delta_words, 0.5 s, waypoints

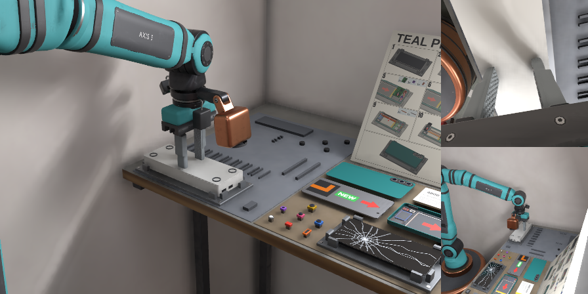R -70 487 1017, 0 100 0, 65 0 76, 40. Camera 1337, -1 41 91, 100 2 0

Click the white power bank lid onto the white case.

R right 14 up 13 away 8 ccw 4 open 1
